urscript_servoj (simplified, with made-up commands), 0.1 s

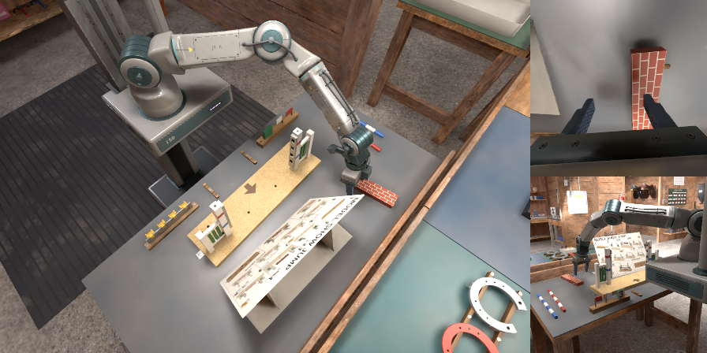R joints -47 78 -46 65 60 43 166, 714 279 824, 25 3 -97, -14 99 0, 74. Torso joints 610. Base. Camera 813 -242 1686, -36 34 -87, 73 69 -3
servoj([-0.8178, 1.3639, -0.8018, 1.1314, 1.0479, 0.7533, 2.9006])
rq_move(85)
set_torso([0.610])
set_base([0.000, 0.000, 0.0000])

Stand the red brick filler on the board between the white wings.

set_base([0.000, 0.000, 0.0001])
